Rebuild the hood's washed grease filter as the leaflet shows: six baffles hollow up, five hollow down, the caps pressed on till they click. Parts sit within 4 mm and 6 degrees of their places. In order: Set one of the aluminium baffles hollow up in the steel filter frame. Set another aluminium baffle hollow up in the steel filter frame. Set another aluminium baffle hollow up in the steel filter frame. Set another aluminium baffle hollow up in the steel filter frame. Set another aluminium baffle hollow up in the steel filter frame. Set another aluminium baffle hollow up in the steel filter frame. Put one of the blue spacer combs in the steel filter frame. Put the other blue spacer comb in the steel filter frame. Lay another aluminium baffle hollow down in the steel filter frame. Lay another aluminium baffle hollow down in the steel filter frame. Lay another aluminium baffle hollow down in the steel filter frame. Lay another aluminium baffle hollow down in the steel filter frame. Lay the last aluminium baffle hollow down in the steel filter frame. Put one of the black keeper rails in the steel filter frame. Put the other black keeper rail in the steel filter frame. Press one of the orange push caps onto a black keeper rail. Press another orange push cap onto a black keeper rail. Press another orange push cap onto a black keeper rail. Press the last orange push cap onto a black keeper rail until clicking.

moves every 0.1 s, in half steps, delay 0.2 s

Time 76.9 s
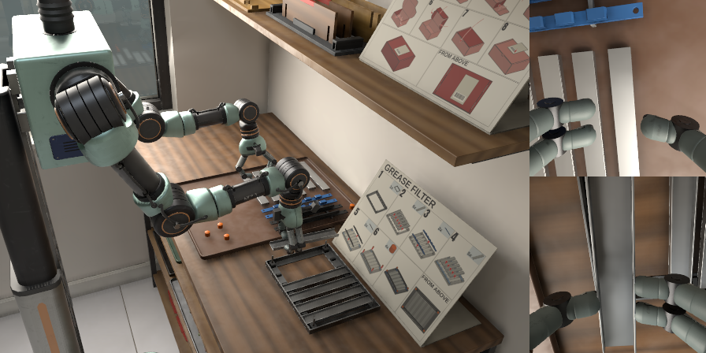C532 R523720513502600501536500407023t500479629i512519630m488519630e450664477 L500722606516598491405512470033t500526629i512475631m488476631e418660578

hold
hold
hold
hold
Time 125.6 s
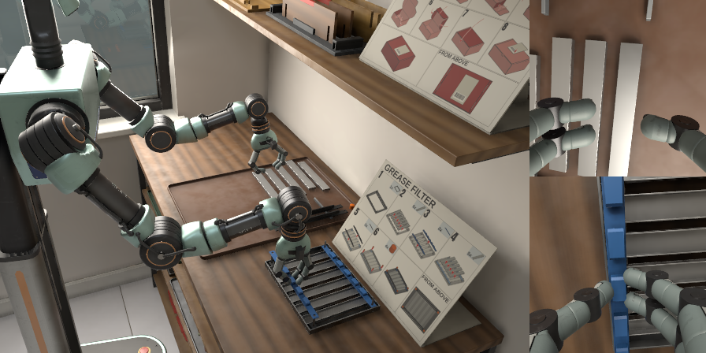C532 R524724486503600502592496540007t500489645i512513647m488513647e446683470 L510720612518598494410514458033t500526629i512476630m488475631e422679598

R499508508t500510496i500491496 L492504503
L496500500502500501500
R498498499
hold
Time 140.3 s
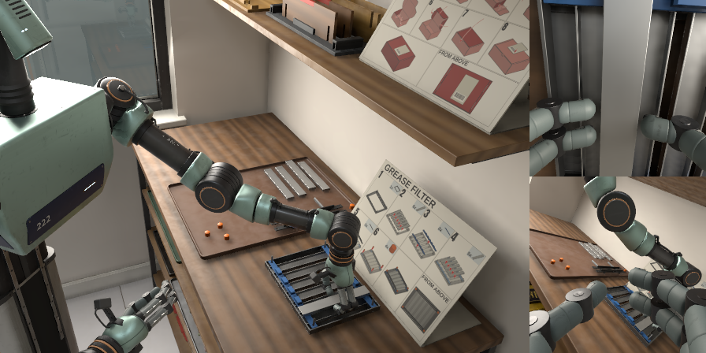C532 R454678427542501591577447465018t500482646i512517647m488517647e355696394 L553737479500600499459501591033t500526629i512475630m488476630e477664501

L501442516500496498500
L509426535497490495500
L524434575493480485500
L534456613489470478500
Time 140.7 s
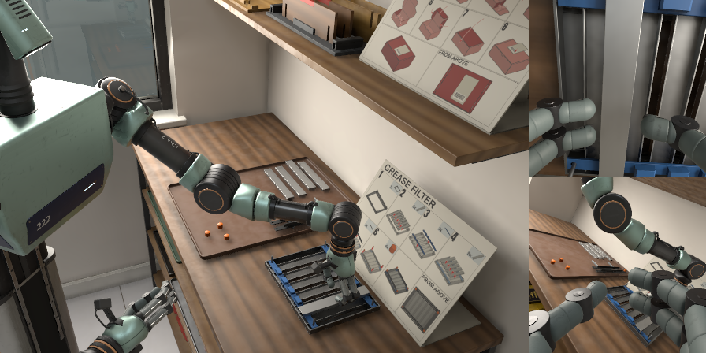C532 R454678426542501591577447465018t500482646i512517647m488517647e355696394 L553728480502600499457502590033t500526629i512475630m488476630e476666503

L531470638489468476500
L523474646491468477500
L508480652494470481500
L495486650499474486500
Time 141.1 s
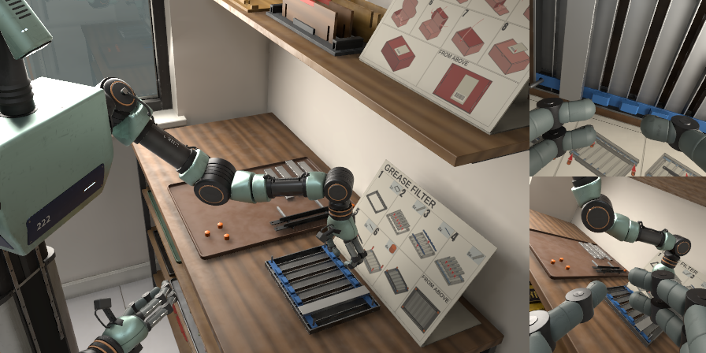C532 R454678427542501591577447465018t500482646i512517647m488517647e355696394 L560719504518598494441515579033t500526629i512475630m488476630e473672520

L483486651504476489500
L474486645505476493500
L461494645508478498500
L450500652511478502500
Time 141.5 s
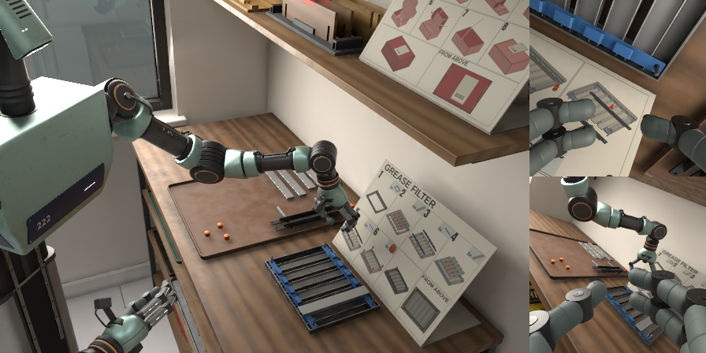C532 R454678427542501591577447465018t500482646i512517647m488517647e355696394 L559716535528596498429522567033t500526629i512475630m488476630e466673545

L445496645511478504500
L440492642511476506500
L433494637508470509500
L431500629501464512500
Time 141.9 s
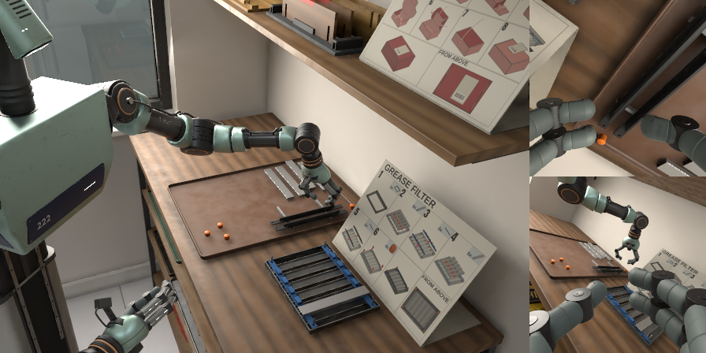C532 R454678427542501591577447465018t500482646i512517647m488517647e355696394 L549716567526596510418517555033t500526629i512475630m488476630e456665567

L438504611490454510500
L449506588478446505500
L458512570471438500500
L461518566471434498500
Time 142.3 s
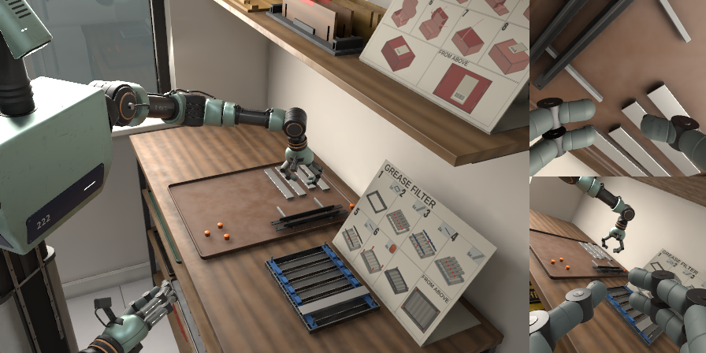C532 R454678427542501591577447465018t500482646i512517647m488517647e355696394 L536717593516598513405512529033t500526629i512475630m488476630e448651583

L444522583480434502500
L427520601489440506500
L433512590495452507500
L451504566499466506500
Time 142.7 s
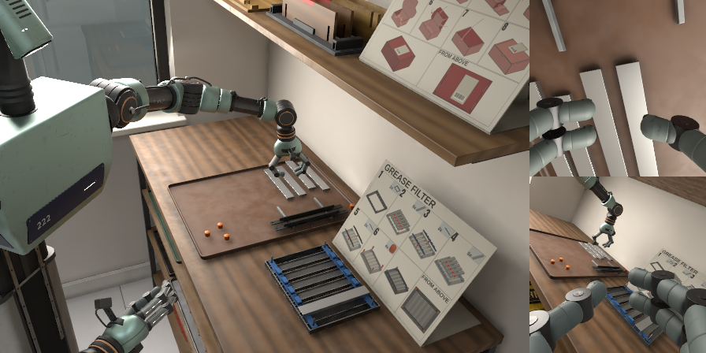C532 R454678427542501591577447465018t500482646i512517647m488517647e355696394 L526721609512599503403512480033t500526629i512475630m488476630e445642588

L473500534501482504500
hold
hold
L498496498502500500500
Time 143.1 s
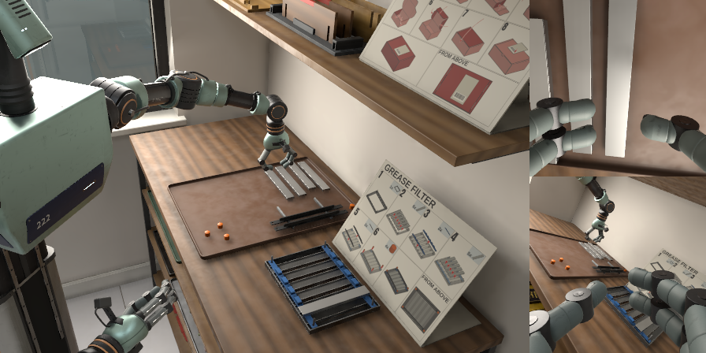C532 R454678427542501591577447465018t500482646i512517647m488517647e355696394 L518723621508600503409508460033t500526629i512475630m488476630e444638590

L496496499
hold
hold
hold
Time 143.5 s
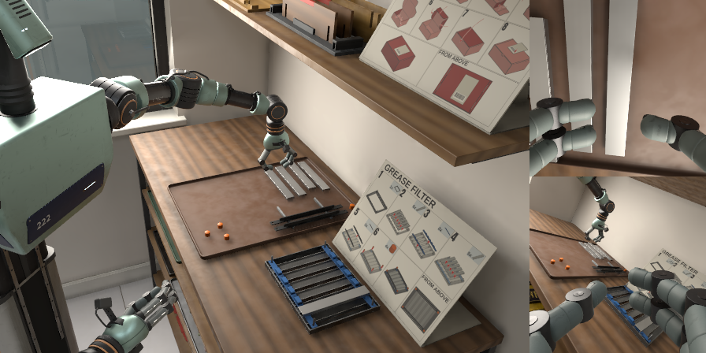C532 R454678427542501591577447465018t500482646i512517647m488517647e355696394 L518723621508600504409509460033t500526629i512475630m488476630e444638590

L498498498
L498510498
L498532498
L500554498
L502566498
